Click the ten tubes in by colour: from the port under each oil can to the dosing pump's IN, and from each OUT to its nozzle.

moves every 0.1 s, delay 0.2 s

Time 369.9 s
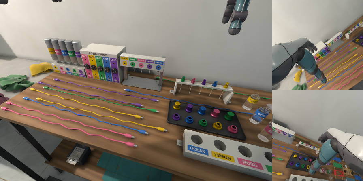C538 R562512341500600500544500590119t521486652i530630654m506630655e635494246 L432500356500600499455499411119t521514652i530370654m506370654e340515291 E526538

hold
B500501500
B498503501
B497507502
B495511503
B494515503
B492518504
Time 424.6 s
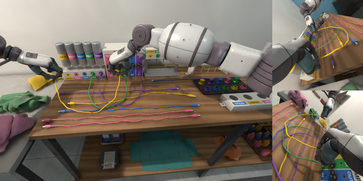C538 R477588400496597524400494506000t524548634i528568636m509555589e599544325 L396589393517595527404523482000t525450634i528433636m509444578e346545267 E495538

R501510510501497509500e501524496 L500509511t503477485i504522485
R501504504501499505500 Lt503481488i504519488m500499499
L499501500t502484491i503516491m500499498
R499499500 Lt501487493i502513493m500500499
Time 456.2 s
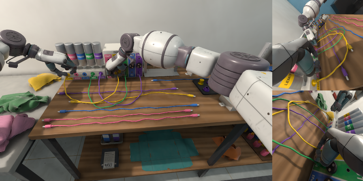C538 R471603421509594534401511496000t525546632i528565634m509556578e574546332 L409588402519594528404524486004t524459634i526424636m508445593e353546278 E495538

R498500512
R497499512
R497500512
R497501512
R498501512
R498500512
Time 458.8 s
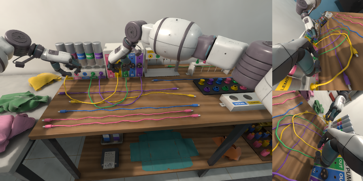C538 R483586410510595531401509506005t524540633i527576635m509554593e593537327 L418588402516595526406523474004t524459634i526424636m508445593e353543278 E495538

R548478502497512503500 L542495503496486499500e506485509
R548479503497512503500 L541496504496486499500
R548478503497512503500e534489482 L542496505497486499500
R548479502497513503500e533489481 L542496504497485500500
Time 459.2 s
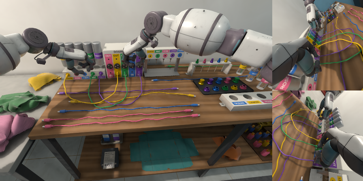C538 R504576411511596525403505523005t524540633i527576635m509554593e608533321 L436586404511597523414521454004t524459634i526424636m508445593e356537281 E495538

R548478501497513503500e529489482 L542495503497485500500
R549479502497512503500 L542495504496486499500
R549482502498512503500 L543497504496486499500
R550490502497513502500 L543501504496486500500
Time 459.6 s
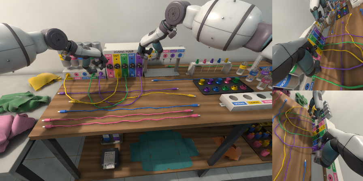C538 R522569411510597520408502539005t524540633i527576635m509554593e618531315 L451585405507598521424519438004t524459634i526424636m508445593e360530286 E495538

R552494502497513502500e526497480 L544501505497485500500e527479523
R553496502497513503500e526497479 L545503504497485500500e531481524
R553499501497513503500e525499478 L546503504496485500500e533485525
R553499501498512503500 L546503504496485499500e536488524
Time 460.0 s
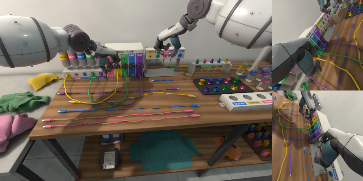C538 R546564412509599513418500557005t524540633i527576635m509554593e633529304 L472585407503599515441514420004t524459634i526424636m508445593e374519298 E495538

R553501502498512503500 L546503505497485499500
R553501502497513503500 L545504504496485500500
R553500502497513502500e517500482 L545504504496485500500e543494525
R553500501497513502500e516499482 L545505504496485500500e546493523
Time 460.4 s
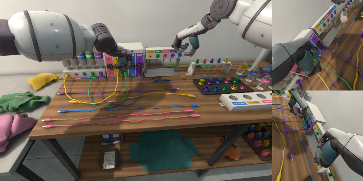C538 R569564412506599508430498572005t524540633i527576635m509554593e642530295 L491586408501600509460509409004t524459634i526424636m508445593e390516308 E495538

R553500501498513503500e516501481 L545505504497485500500
R551500501498513503500e514500483 L544507504497485500500
R546501501497513503500e511500486 L539513503496486500500
R540500502497512502500e508500489 L534516503496486500500
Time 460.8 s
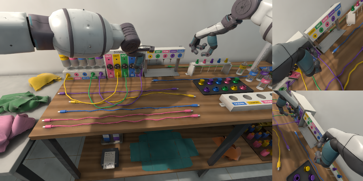C538 R591564412503600503445499584005t524540633i527576635m509554593e649530287 L510589410500600504482504402004t524459634i526424636m508445593e410515317 E495538

R528500501498509501500e506500491 L524515503498489500500
R518500500499506501500 L515512501499493500500
R508500500 L506506500
R502499500500501500500 L502502500500499500500
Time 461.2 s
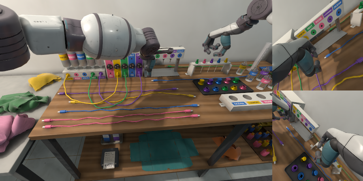C538 R604565413499600500457500590005t524540633i527576635m509554593e651531284 L521596411500600499498499400004t524459634i526424636m508445593e424517321 E495538

hold
R499500500
hold
hold
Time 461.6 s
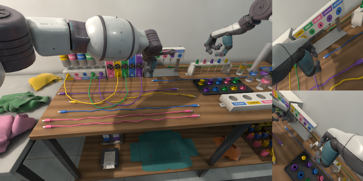C538 R605564413499600500458500591005t524540633i527576635m509554593e652531284 L521596411500600499499499400004t524459634i526424636m508445593e426518322 E495538

L508505503500499503500
L518511506500498505500
L528517509500497508500
L531520512500496509500
L529521511500496508500
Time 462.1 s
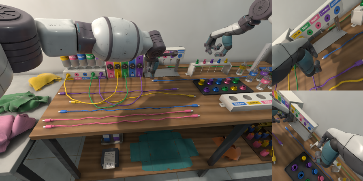C538 R605564413500600500458500591005t524540633i527576635m509554593e652531284 L526599413495600499501499400004t524459634i526424636m508445593e437520324 E495538

L522520510500497507500e540526503
L512519508501498504500e523532503
L503518506e507529502
L499512504e500520501
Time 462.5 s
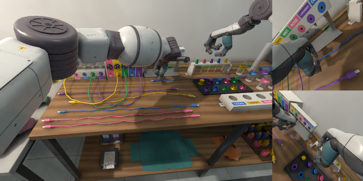C538 R605564412499600500458500591005t524540633i527576635m509554593e652531284 L536607417484599498506498400004t524459634i526424636m508445593e454530325 E495538

L499508501e499515501
L500504500
hold
hold
